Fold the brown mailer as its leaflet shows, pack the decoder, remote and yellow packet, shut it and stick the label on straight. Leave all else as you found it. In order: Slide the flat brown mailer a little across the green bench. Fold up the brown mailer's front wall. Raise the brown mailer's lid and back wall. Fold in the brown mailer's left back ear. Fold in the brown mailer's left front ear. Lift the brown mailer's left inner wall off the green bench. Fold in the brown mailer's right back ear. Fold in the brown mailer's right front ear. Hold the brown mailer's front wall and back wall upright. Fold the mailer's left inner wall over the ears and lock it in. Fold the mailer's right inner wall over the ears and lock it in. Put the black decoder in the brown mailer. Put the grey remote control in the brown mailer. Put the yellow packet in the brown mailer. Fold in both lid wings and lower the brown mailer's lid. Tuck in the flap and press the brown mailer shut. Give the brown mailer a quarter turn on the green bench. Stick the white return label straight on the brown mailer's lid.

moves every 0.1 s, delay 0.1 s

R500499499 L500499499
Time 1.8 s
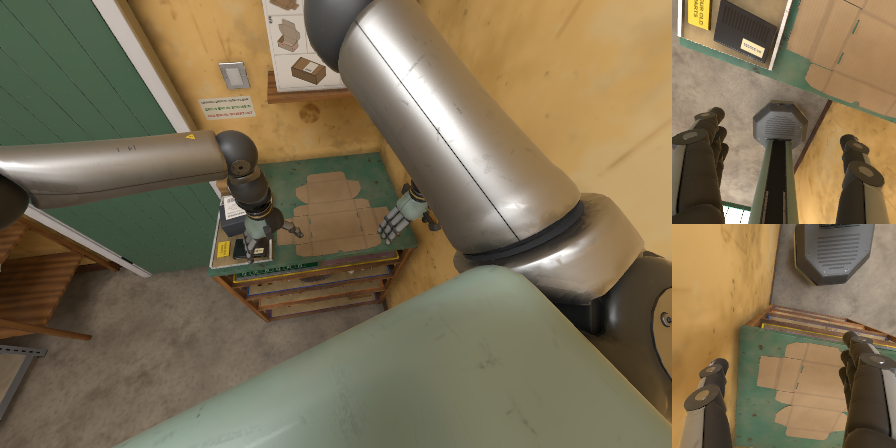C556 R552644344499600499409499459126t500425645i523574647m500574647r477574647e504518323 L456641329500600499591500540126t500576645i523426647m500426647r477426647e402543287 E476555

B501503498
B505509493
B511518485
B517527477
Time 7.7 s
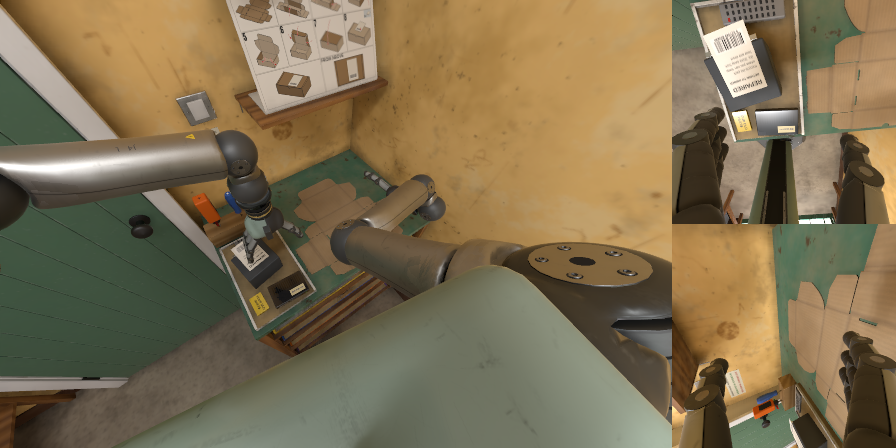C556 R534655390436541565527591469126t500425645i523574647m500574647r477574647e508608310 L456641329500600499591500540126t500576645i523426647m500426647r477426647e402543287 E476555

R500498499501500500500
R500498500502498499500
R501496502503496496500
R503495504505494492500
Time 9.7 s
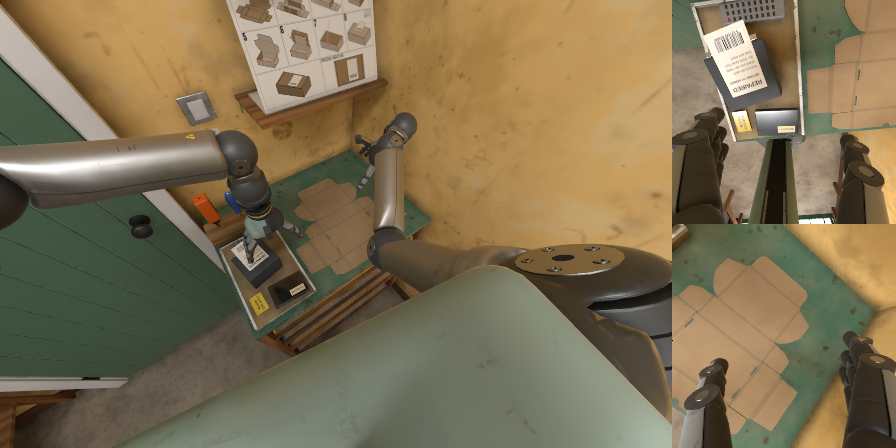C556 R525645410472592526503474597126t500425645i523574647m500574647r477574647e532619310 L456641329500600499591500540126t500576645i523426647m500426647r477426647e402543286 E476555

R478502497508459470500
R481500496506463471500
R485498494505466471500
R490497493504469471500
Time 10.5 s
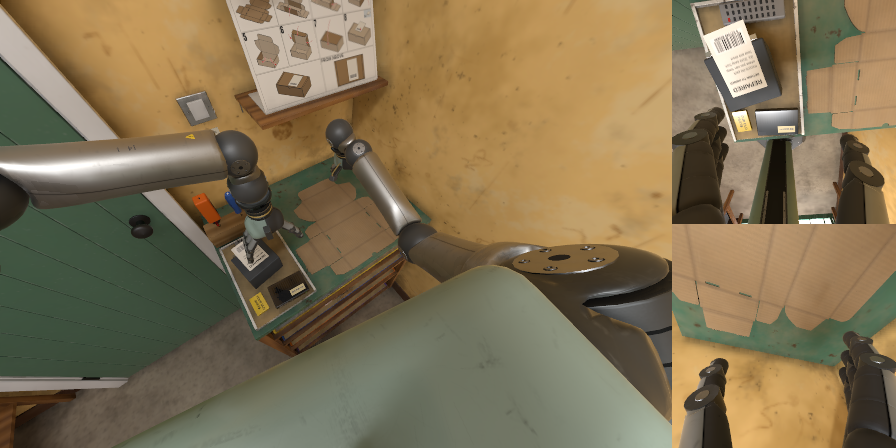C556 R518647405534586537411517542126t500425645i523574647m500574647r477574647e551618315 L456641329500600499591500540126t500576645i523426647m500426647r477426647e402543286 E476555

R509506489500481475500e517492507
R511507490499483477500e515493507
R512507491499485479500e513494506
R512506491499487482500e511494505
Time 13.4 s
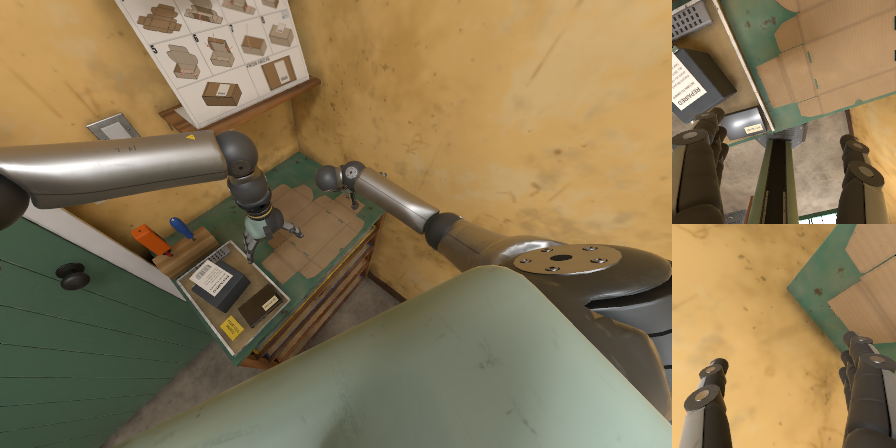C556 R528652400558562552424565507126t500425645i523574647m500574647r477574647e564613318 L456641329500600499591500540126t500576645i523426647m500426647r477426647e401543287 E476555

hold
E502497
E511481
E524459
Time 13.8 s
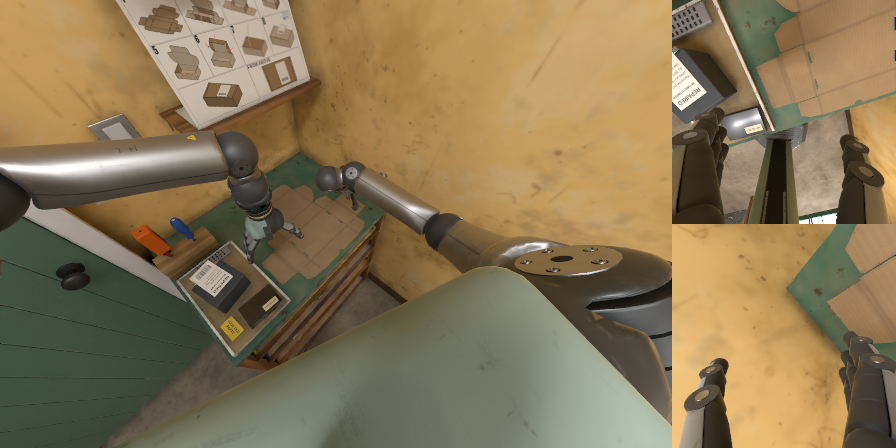C555 R530653399559562552424565508126t500425645i523574647m500574647r477574647e566613317 L457642329500600499592500539126t500576645i523426647m500426647r477426647e402543287 E476554

E533444
E530449
hold
hold
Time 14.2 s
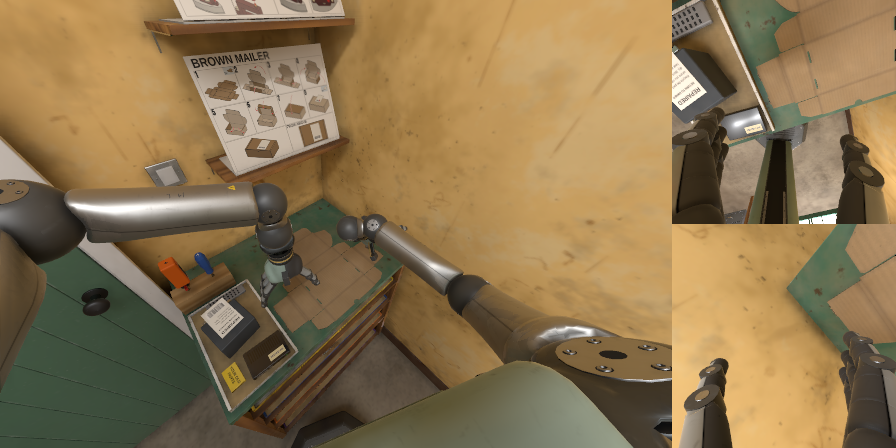C543 R551657391565562544426565517126t500425645i523574647m500574647r477574647e576618306 L470646331500600499596500527126t500576645i523426647m500426647r477426647e410547297 E484542

hold
hold
hold
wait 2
R493493502497486497500t500503500i500497500m500497500r500497500 L497496504503486499500t500496500i500504500m500504500r500504500e498490498
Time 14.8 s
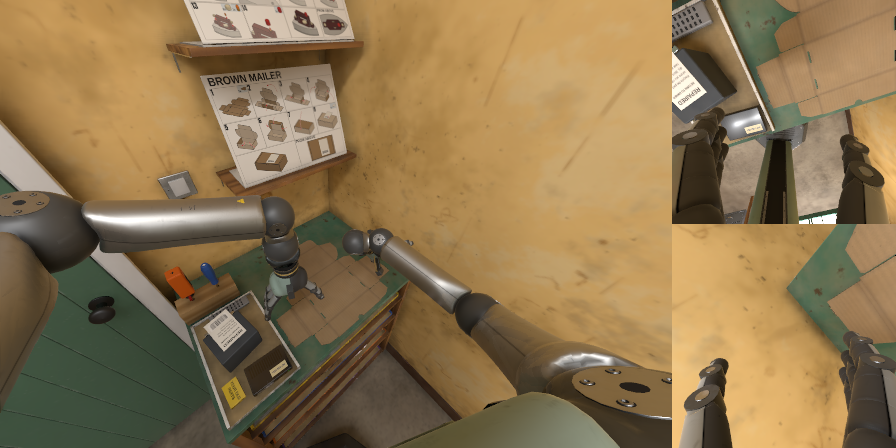C542 R552657391565562544426565518126t500425645i523574647m500574647r477574647e577618305 L470646331500600499596500527126t500576645i523426647m500426647r477426647e411548297 E484541

R486487506493471494500t500507500i500493500m500493500r500493500 L494493510506473499500t500493500i500507500m500507500r500507500e495490497
R484484507491466493500t500510500i500491500m500491500r500491500 L492491513508467499500t500490500i500510500m500510500r500510500
R484484507491466493500t500511500i500490500m500490500r500490500 L493492513508467498500t500490500i500510500m500510500r500510500e494496497
R484485508492466493500t500509500i500490500m500490500r500490500 L493492513508468498500t500491500i500510500m500510500r500510500e499491498
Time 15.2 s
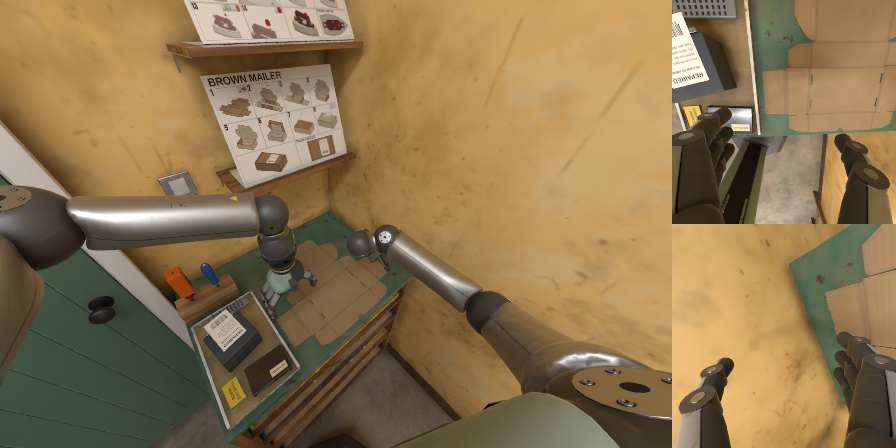C542 R545652395546564562434571476112t500434646i523564647m500564647r477564647e584615306 L468643337500600510575494566111t500566645i523437647m500437647r477437647e408544296 E484541

R484485509492466493500t500507500i500489500m500489500r500489500 L493492513508467499500t500492500i500510500m500510500r500510500e500493499
R485484509491466493500t500506499i500489499m500489499r500489499 L493492513508467499500t500494500i500511500m500511500r500511500
R485484509491466493500t500506499i500489499m500489499r500489499 L493492513508467498500t500494500i500511500m500511500r500511500
R484484509491466493500t500507499i500489500m500489500r500489500 L494492513507468498500t500493500i500511500m500511500r500511500e507496502
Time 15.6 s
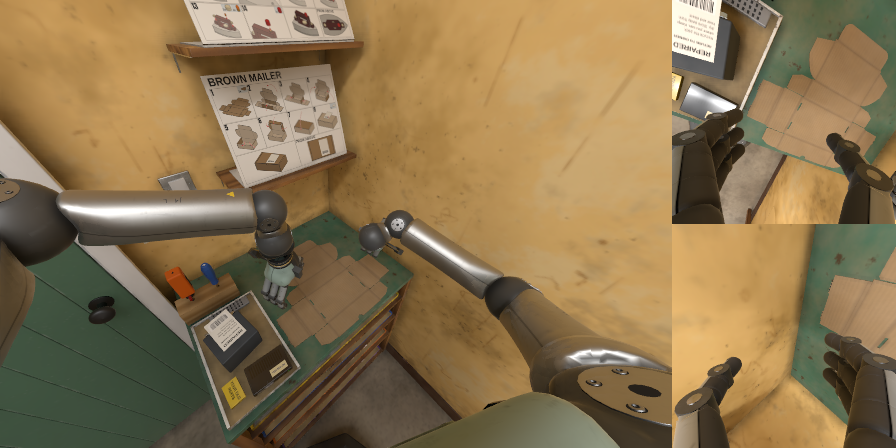C542 R538646400519569570464571440090t500442645i523550646m500550646r477550646e592604310 L465640344495598520535483592091t500558646i523449647m500449647r477449647e408543296 E484541

R484483510491466493500t500508499i500489500m500489500r500489500 L493492513507468499500t500492499i500511500m500511500r500511500e513490503
R484483510491466494500t500509500i500489500m500489500r500489500 L494491513508467499500t500492499i500512500m500512500r500512500e518488504
R484484510491466494500t500509500i500489500m500489500r500489500 L494492513508467499500t500491500i500512500m500512500r500512500e519489504
R483484510492466494500t500510500i500494500m500494500r500494500 L493492513508468498500t500490500i500506500m500506500r500506500e520489504
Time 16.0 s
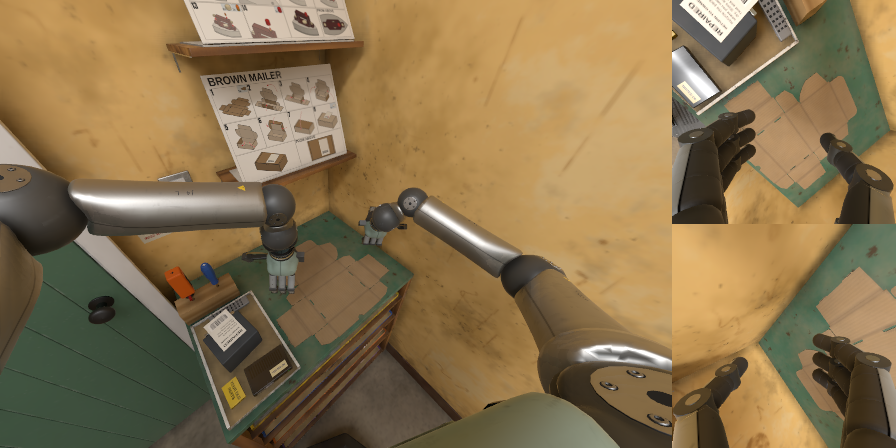C542 R530639405489579561513562422067t500452645i523536646m500536646r477536646e596593315 L462637351484595526481471594066t500549645i523464647m500464647r477464647e415538297 E484541

R483484510492466493500t500510500i500495500m500495500r500495500 L493492513508468498500t500490500i500505500m500505500r500505500e521491504
R482483511491465493500t500510500i500496500m500496500r500496500 L493492513508467498500t500490500i500504500m500504500r500504500e525492504
R483484510492468494500t500510500i500496500m500496500r500496500 L493492512507469499500t500490500e527490503
R490490505495480496500t500503500i500498500m500498500r500498500 L495494507504481499500t500497499e519493502
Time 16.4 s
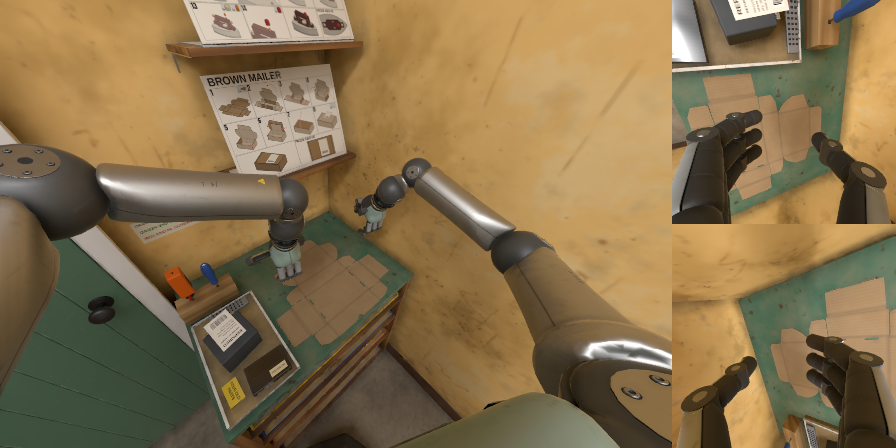C542 R523634410473586542551550430053t500462645i523532646m500532646r477532646e588584323 L459634356475593526445464575053t500539645i523468647m500468647r477468647e425533298 E484541

Rt500513498i500492499m500492499r500492499 Lt500487497i500508498m500508498r500508498
R499499497t500502500i500499500m500499500r500499500 Lt500498500i500501500m500501500r500501500
Rt500503500i500499500m500499500r500499500 Lt500498500
Ri500503501m500503501r500503501 Lt500500501
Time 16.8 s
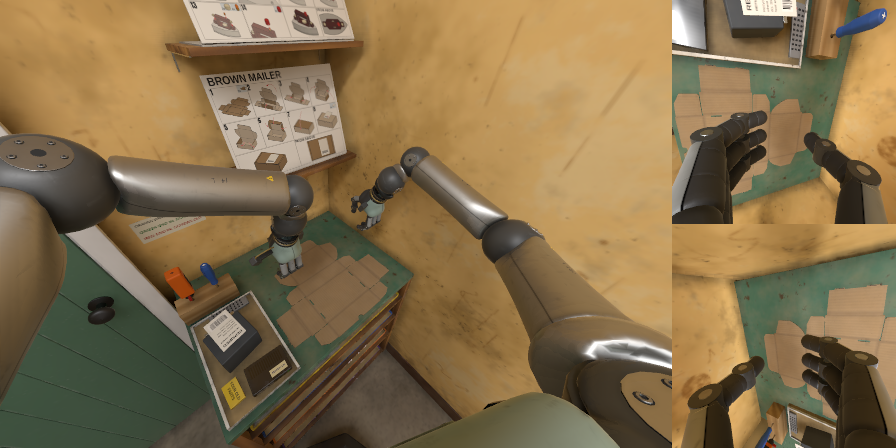C542 R522633410472588539557548433044t500467645i523529646m500529646r477529646e586582324 L459633357474593526440463571044t500533644i523471647m500471647r477471647e426532298 E484541

Li500498500m500498500r500498500
hold
hold
L499499498
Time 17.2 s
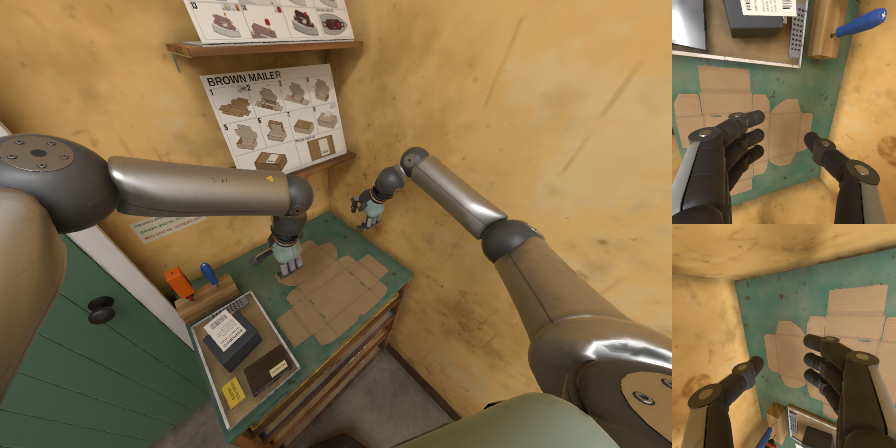C542 R522633410472588539556548433046t500467645i523531647m500531647r477531647e586582324 L459634357474593526440463571045t500532645i523469647m500469647r477469647e426532298 E484541

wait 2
R500499499
R500501499 L499501499
R499505499e497505501 L499505499e502507501
R499511498e497512501 L499511498e502514501
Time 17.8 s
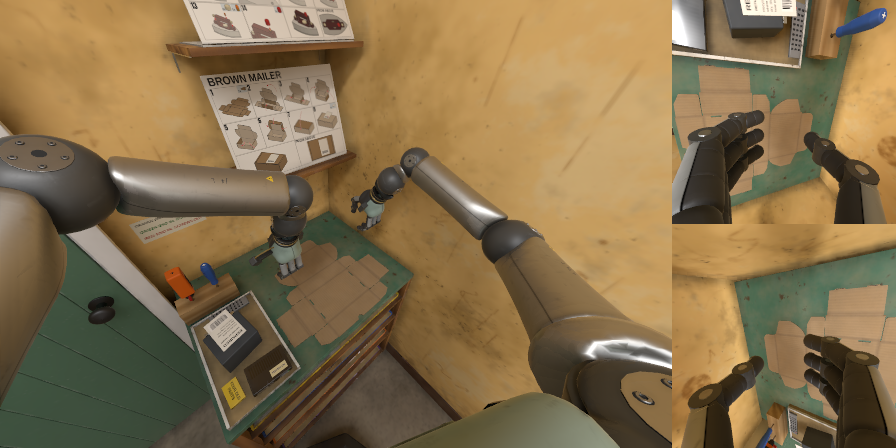C542 R522634410472587539556548433046t500467645i523531647m500531647r477531647e586582324 L459634357474593526440463571045t500532645i523469647m500469647r477469647e426532298 E484541

R499516498e498518501 L499517498e502519501
R499521498e498521501 L499522498e502523501
R499524499e498523501 L499525498e502526502
R499524498e497523501 L499524498e502527502
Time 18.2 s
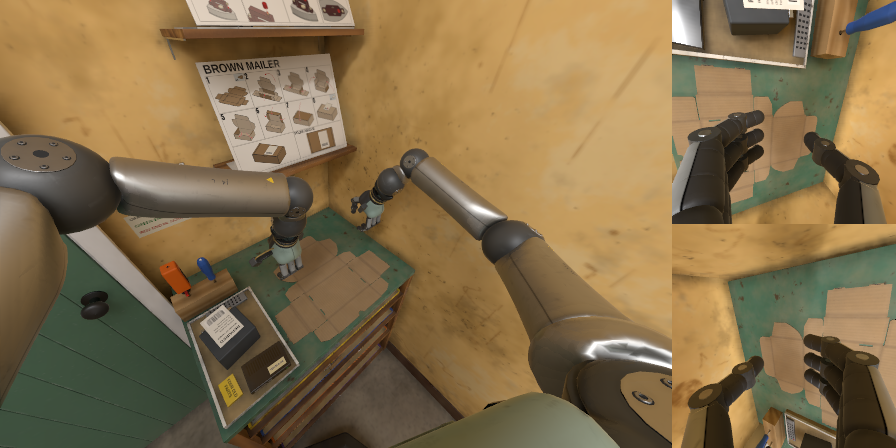C542 R522635410472588539556548433046t500467645i523531647m500531647r477531647e586583324 L459635357474593526440463571045t500532645i523469647m500469647r477469647e426533298 E484541

R499520498e497522501 L499521499501500500500e502524501
R499520498e498522501 L500521499e502524501
R500520498e498522501 L500521498e502525501
R500521499e497522501 L499521498e502525501
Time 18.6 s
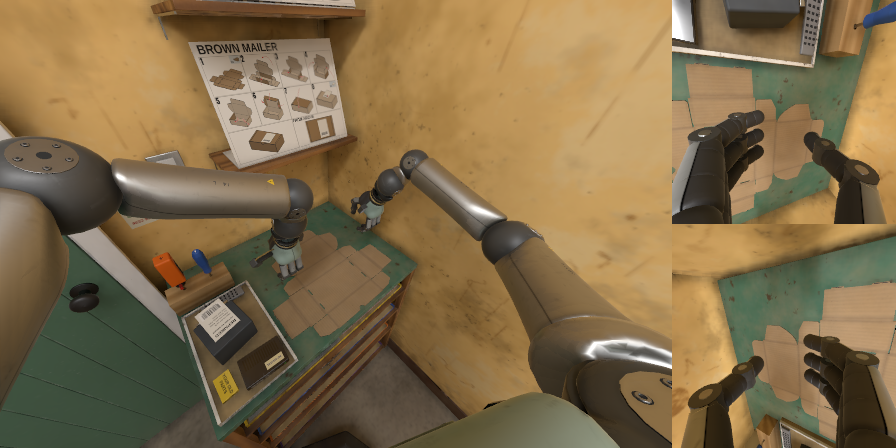C542 R522635410472588539556548433046t500467645i523531647m500531647r477531647e586583324 L459635357473593527440463571045t500532645i523469647m500469647r477469647e426533298 E484541

R499520499e497522501 L499521498e502524501
R499521498e497522501 L499521498e502524501
R499520498e498522501 L499521498e502524501
R500521498e498522501 L499521499e502524501
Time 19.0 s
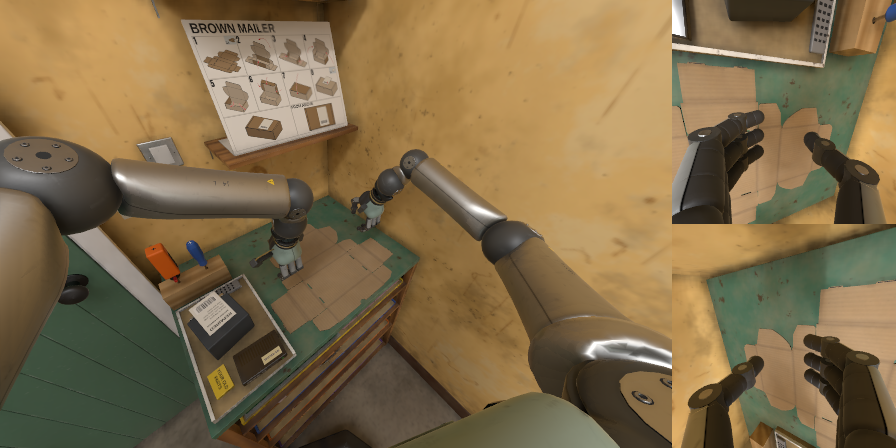C542 R522635410472588539556548433046t500467645i523531647m500531647r477531647e586583324 L459635357473593527440463571045t500532645i523469647m500469647r477469647e426533298 E484541

R500521499e497522501 L499521499e502525501
R499520499e497522501 L500520498e502524501
R499515499e497520502 L500516498e501521500
R499510498e497514502 L499510499e501516500
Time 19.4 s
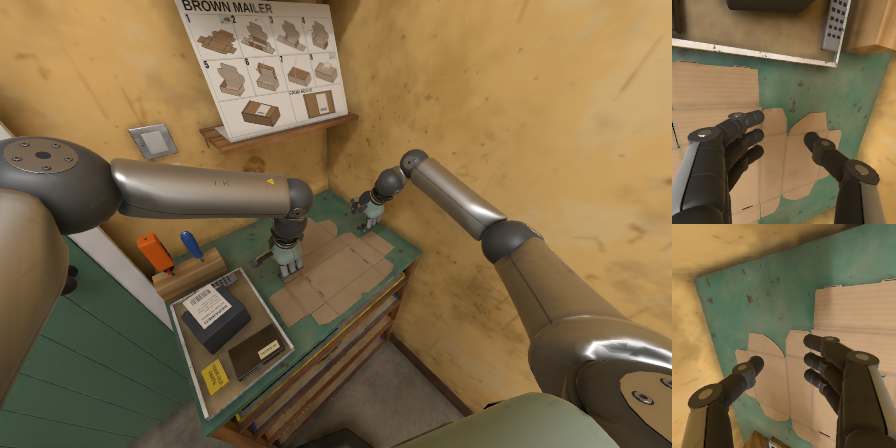C542 R522634410472588539556548433046t500468645i523531647m500531647r477531647e586582324 L459634357473593527440463571045t500532645i523469647m500469647r477469647e426532298 E484541

L499504499
L499500498
hold
hold
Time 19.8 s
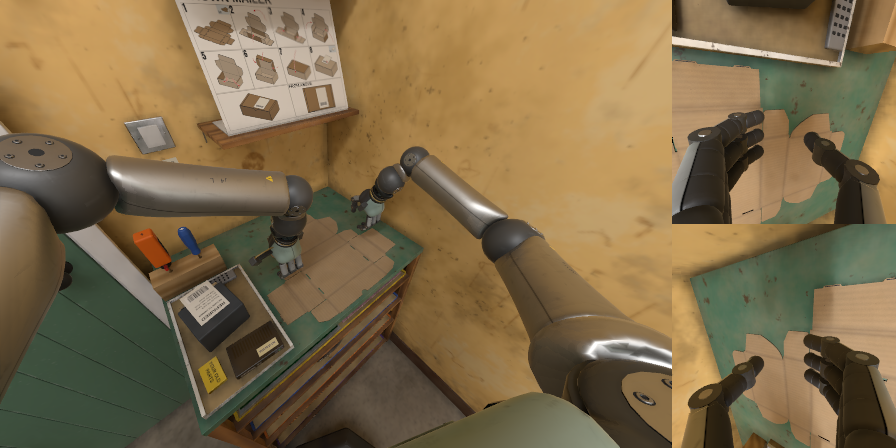C542 R522633410472587539556548433046t500468645i523531647m500531647r477531647e586582325 L459633357474593527440463571045t500532645i523469647m500469647r477469647e426532298 E484541

hold
R493504507 L492504507
R485508517 L484509516
R476513529 L474515526
R471516537501500500500 L468519533500500500500
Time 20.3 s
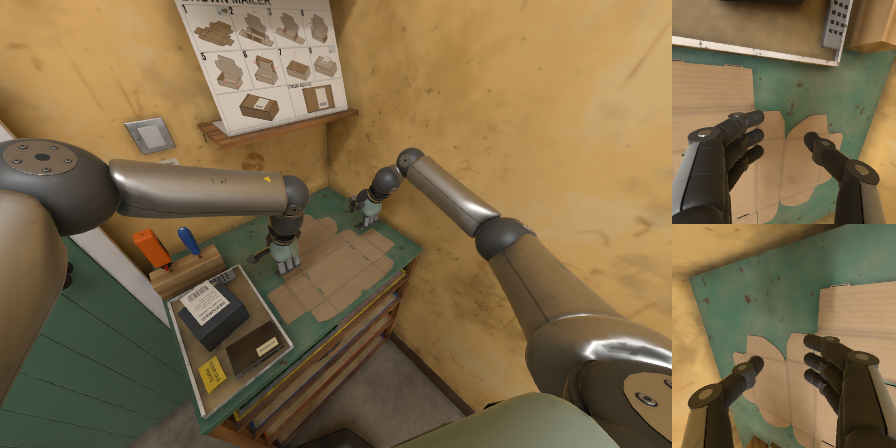C542 R518636416471588539556548433046t500468645i523531647m500531647r477531647e576581329 L454636362473593526440463571045t500532645i523469647m500469647r477469647e424536299 E484541

R473518534 L470521531
R480517527 L477520524
R489518515 L486520514
R496519504 L495521504
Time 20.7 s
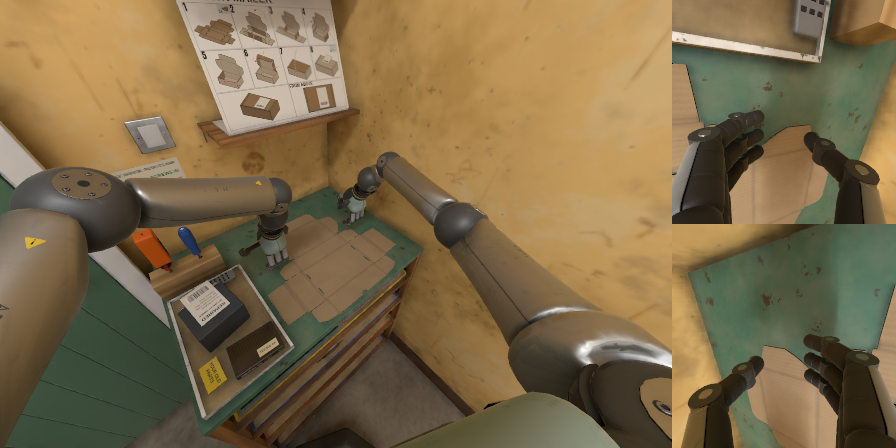C542 R508646430471588539556548433046t500467645i523531647m500531647r477531647e556575332 L443647375473593526440463571045t500532645i523469647m500469647r477469647e426545300 E484541

R500518499 L500518499
R501514498 L500513498
R500507497 L499507499
Rr500501500 L499502499
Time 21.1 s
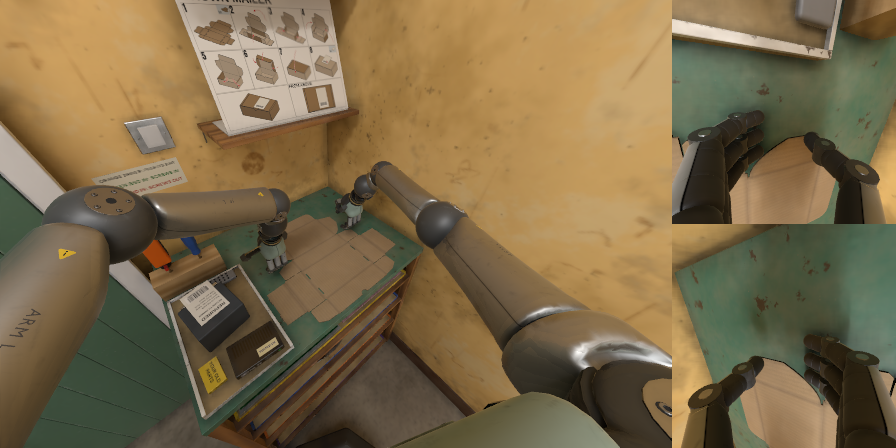C542 R508652431471587539556549433045t500468645i523531647m500530647r477530647e552577332 L442653375473593526440463571045t500532645i523469647m500469647r477470646e426549301 E484541

Rm500501500
Ri500501500r500502500
R499501497m500502500r500503500 Lr500498501
R497501494 L502501500
R495501490i500501500 L505501502
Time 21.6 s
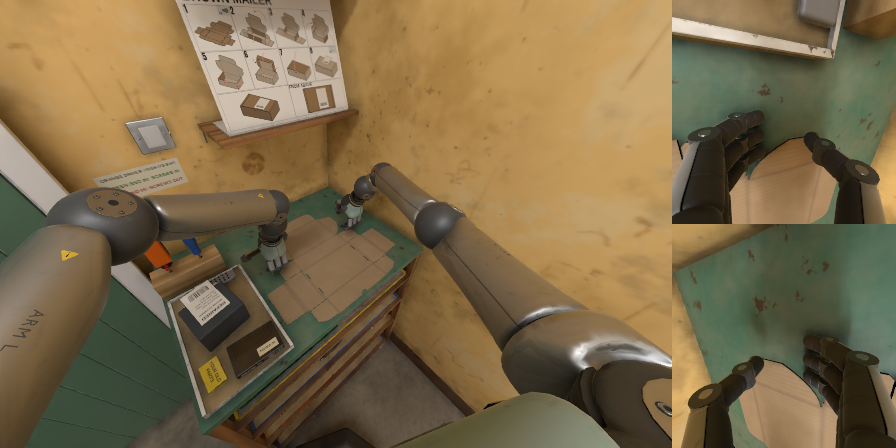C542 R508652431471587539556548433045t500468645i523530647m500530646r477529646e552578333 L443653376474593526440463571045t500532645i523469647m500470646r477470646e427549302 E484541

R495502488m500503500r500504501 L509501502m500499500r500497501
R495502487i500502500 L510501502
R494502487 L510501501m500498501r500496501
R495503488r500505501 L510502501r500495501
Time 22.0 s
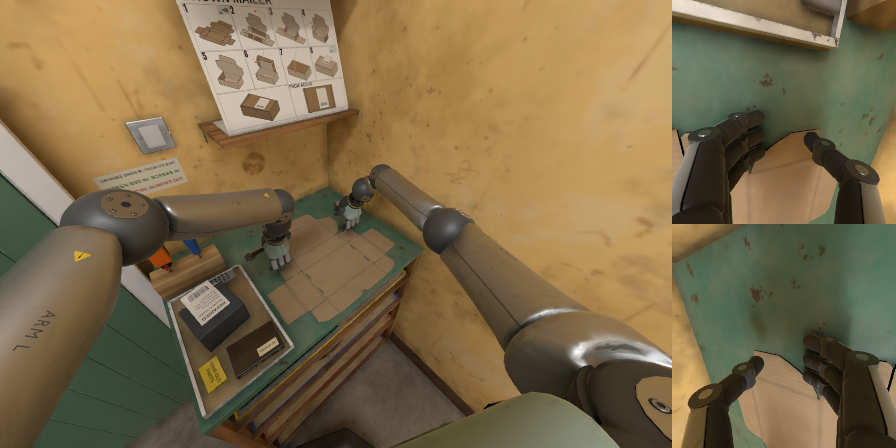C542 R506652427471587540556549433045t500468645i523530646m500530646r477529646e558581331 L446653377473593527440463571045t500532645i523469647m500470646r477471646e431550302 E484541

R504503490499500499500m500503501 L515502500
R517503494498500499500m500504501r500506501 L522502498m500497501r500494501e518512502
R526503497498500498500i500503500r500507502 L527502498
R528503498498500498500 L528502497r500493501
